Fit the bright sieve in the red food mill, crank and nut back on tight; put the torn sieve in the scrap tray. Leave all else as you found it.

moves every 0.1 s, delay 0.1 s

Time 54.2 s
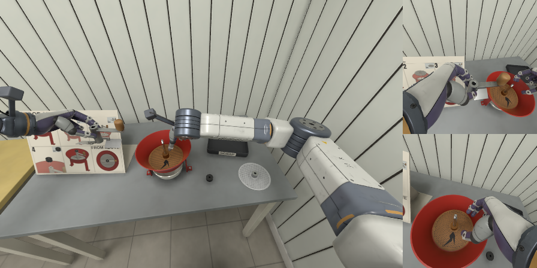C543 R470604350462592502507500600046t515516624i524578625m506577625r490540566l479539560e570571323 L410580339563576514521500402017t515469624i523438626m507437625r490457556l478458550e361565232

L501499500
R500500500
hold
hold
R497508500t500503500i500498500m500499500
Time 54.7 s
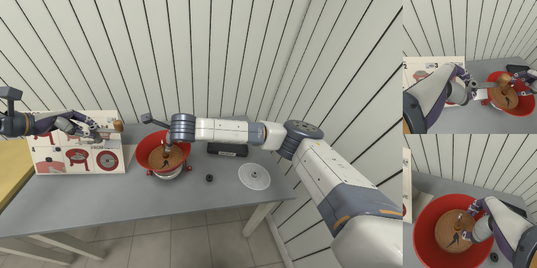C543 R468606351461592503507500600046t515516624i524578625m506577625r490540566l479539560e568573323 L410580339563577514521500402017t514469624i523438625m507437625r490457556l478458550e361565232

R493516500t501508499i500496499m500496499r500500498l500500498
R490524500t500503500i500498500m500498500r500500499l501500500e492510498
R489526501t500499500r500500501e491510498
R489525501m500501501r500500501l500500501e490510498
R490522501m500501500
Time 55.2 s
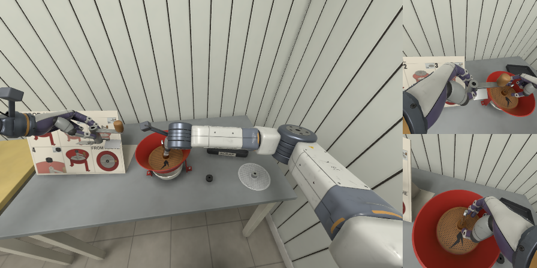C543 R465615351461592502507500600040t515521624i524575625m506575625r490540565l479539559e565577322 L410581339563577514521500402017t514469624i523438625m507437625r490457556l478458550e361565232

R493515500 Lt505473489
R497511500
hold
R500502500
hold
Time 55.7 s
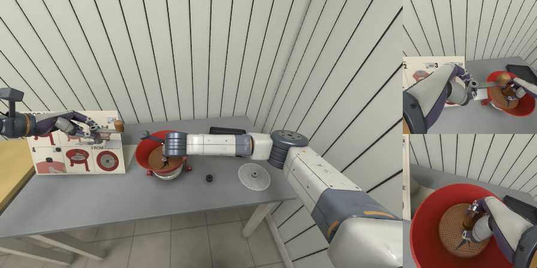C543 R462622351461592503507500600042t515518624i524575625m506576625r490540566l478539560e562581321 L410581339563577514521500402017t515469624i523438626m507437625r490457556l478458550e361565232

hold
Rt500504500i500495500m500496500
R500499499
Ri500495500m500496500
R500499500t500503500i500495500m500496500
Rt500503500i500495500m500496500
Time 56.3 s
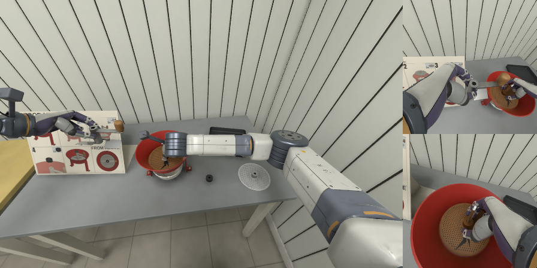C543 R462622351461592503507500600034t515522624i524570625m506572625r490540566l478539560e562581321 L410581339563577514521500402017t515469624i523438626m507437625r490457556l478458550e361565232

Ri500495500m500496500
Rt500503500i500495500m500496500
Rt500503500i500495500m500496500
Rt500503500i500497500m500496500
Rt500499500i500500499m500496500
